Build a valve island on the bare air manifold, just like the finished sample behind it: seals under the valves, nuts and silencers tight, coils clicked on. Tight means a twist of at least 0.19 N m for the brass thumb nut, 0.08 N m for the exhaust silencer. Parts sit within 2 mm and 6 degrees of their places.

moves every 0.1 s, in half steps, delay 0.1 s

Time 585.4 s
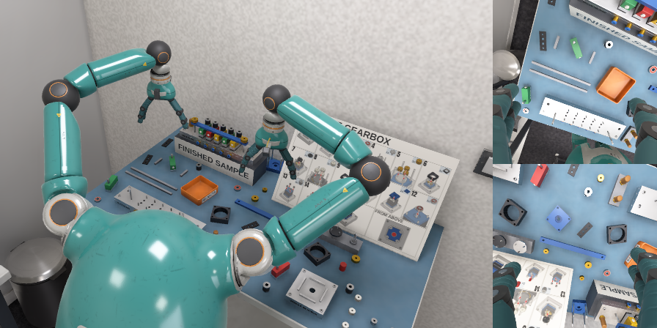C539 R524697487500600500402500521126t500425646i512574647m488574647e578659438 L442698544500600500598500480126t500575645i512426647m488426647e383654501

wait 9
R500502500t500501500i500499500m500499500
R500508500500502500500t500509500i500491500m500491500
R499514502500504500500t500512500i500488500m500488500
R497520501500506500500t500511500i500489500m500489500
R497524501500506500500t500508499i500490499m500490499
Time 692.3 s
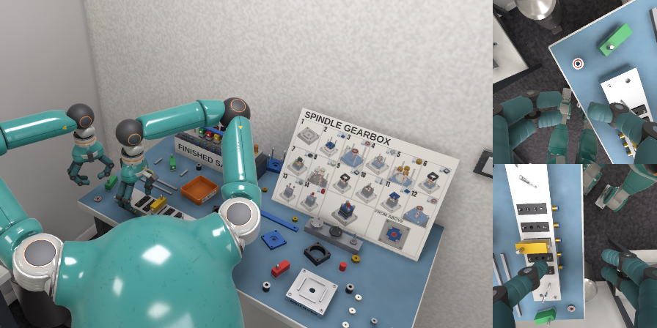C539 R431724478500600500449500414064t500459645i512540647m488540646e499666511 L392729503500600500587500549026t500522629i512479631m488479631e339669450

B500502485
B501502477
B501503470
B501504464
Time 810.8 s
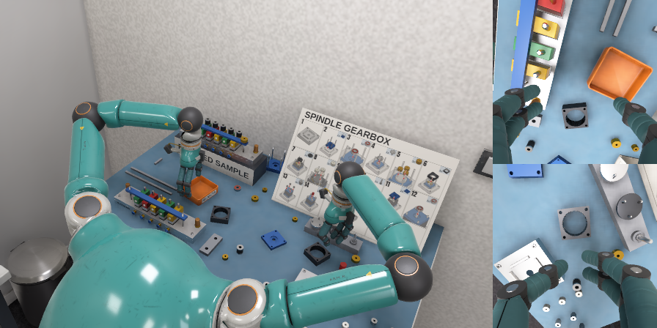C539 R571729452500600500585500553016t500483646i512516647m488517647e586673378 L469727503500600500528500596083t500555646i512453647m488455646e396677512

L538510513501476498500t500491500i500512500m500512500
L542512513501474498500t500491500i500512500m500512500
L547512512500470500500t500491500i500512500m500510500
L548512515500470500500t500490500i500505500m500505500e544498503
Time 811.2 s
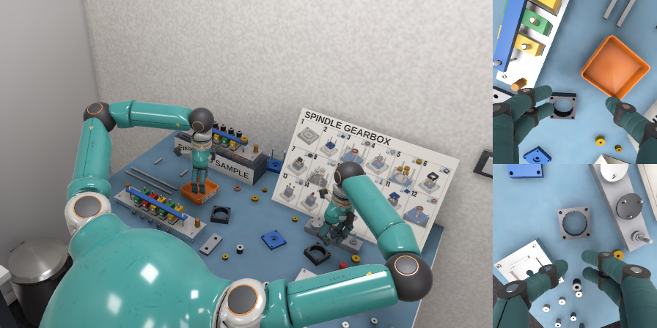C539 R571729452501600500585500553016t500483646i512516647m488517647e586673378 L478729506500600500507500600056t500543646i512469647m488471646e406678514

L550512516500470500500t500488500i500505500m500503500
L548512515500470500500t500488500
L548512515501470498500t500498500m500502500
L548514515501468498500t500490497i500510498m500510498
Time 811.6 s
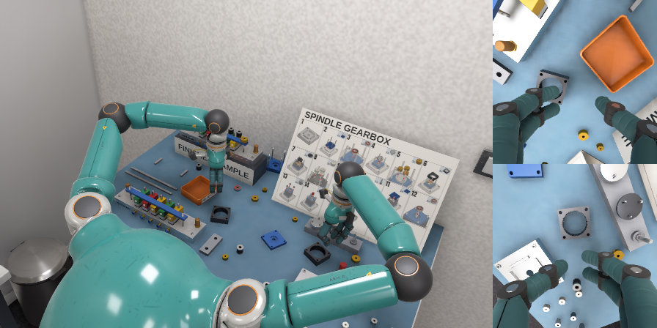C539 R571729452500600500585500553016t500483646i512516647m488517647e586673378 L489732509500600499484501599038t500530646i512475647m488475646e416678514

L548514515502468501500t500497499i500502500m500501500
L548514515502470501500t500487497i500507498m500506498
L549512513501470498500t500500501i500496501m500496501
L548512515501470498500m500496501
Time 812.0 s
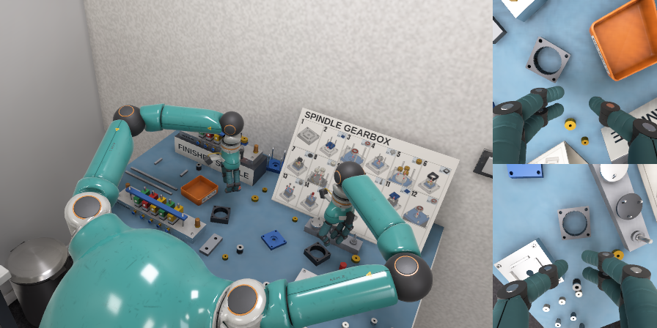C539 R571729452500600500585500553016t500483646i512516647m488517647e586673378 L499735512500600500462500592024t500522644i512480645m488480645e426680514

L548514515500470500500
L548514515500470500500t500502501
L548512515501470498500
L544510513501472498500
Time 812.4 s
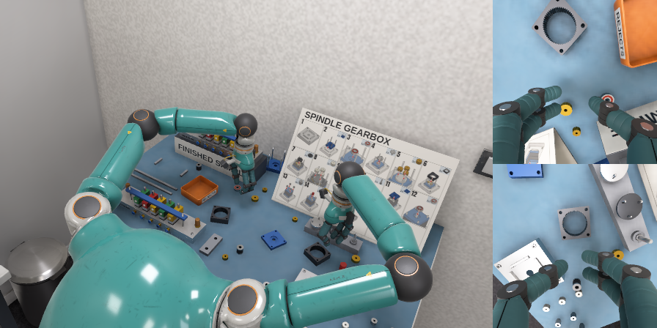C539 R571729452501600500585500553016t500483646i512516647m488517647e586673378 L508738515500600500444500583032t500525645i512476647m488476646e434681512

L539510511500476500500
L531512508500480500500
L525514508501484498500
L517518507501490498500
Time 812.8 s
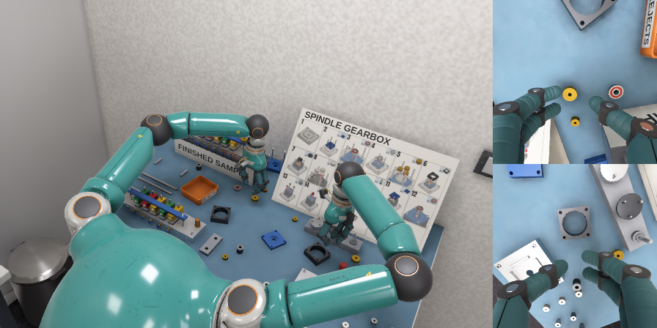C539 R571729452500600500585500553016t500483646i512516647m488517647e586673378 L518740518500600499429500570033t500526646i512476647m488476646e444683509

L511520504502492501500
L507520503
L504518500
L502512501
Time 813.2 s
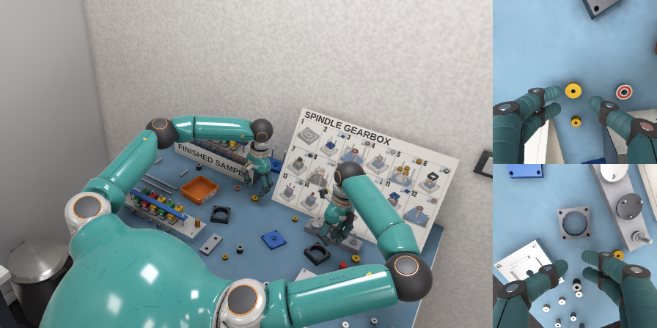C539 R571729452500600500585500553016t500483646i512516647m488517647e586673378 L520745519500600500425500566033t500526646i512476647m488476646e446686509

hold
hold
hold
L498516499498498499500
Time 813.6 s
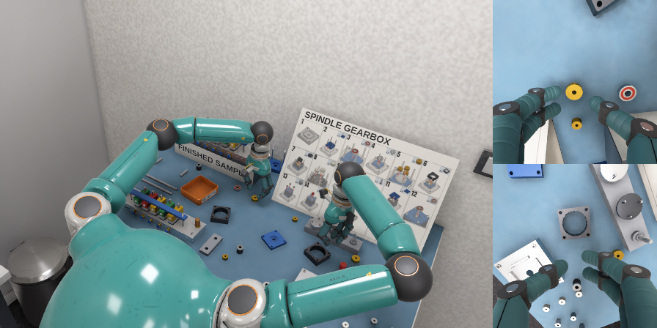C539 R571729452500600500585500553016t500483646i512516647m488517647e586673378 L520746519500600500425500567033t500526646i512476647m488476646e446686509

L497534501
L497540501
L500534500
L500522500
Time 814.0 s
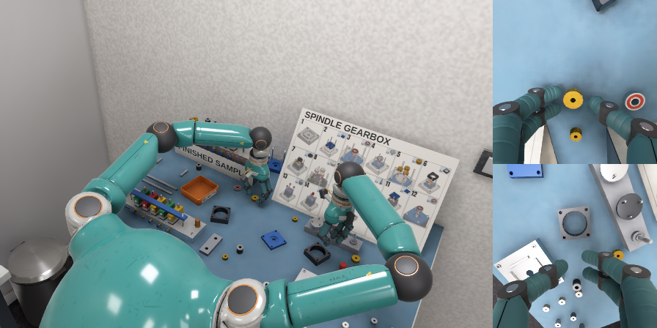C539 R571729452500600500585500553016t500483646i512516647m488517647e586673378 L520752519500600499425501566033t500526646i512476647m488476646e446689509

hold
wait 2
Lt500495500i500505500m500505500
hold
hold
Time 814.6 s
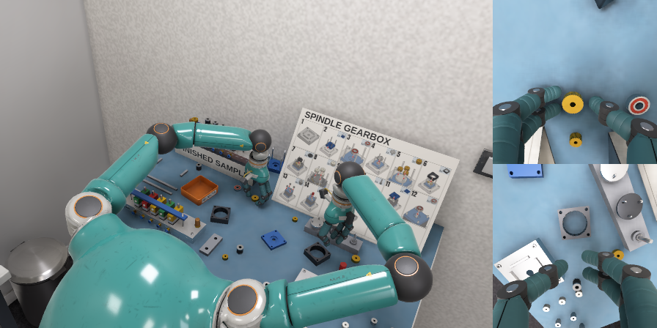C539 R571729452500600500585500553016t500483646i512516647m488517647e586673378 L520754519500600500425500566030t500525646i512477647m488478647e446690509

Lt500494500i500505500m500505500
Li500505500m500505500
Lt500494499i500505500m500505500
Lt500493499i500505500m500505500
